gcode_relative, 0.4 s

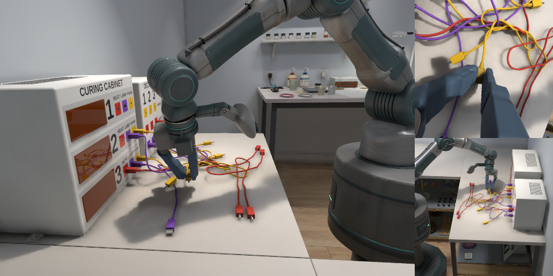R 478 409 45, 11 -37 -92, -86 -50 10, 12. Base. Camera 164 904 314, 45 -84 -30, -88 -47 -3

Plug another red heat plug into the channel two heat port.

G91 G1 X-51.1 Y-11.0 Z-8.0 A0.2 B0.0 C19.7 S0.3
